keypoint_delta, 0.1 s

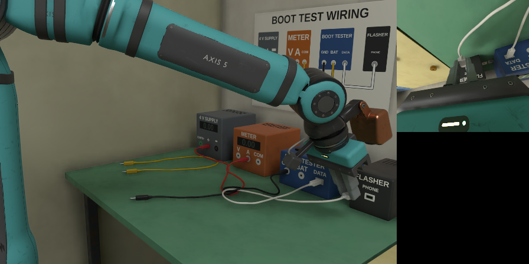R 298 272 692, 43 87 23, -47 0 88, 14. Camera 344, 0 22 98, 100 0 0

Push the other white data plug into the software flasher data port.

R525518505488499530496499502
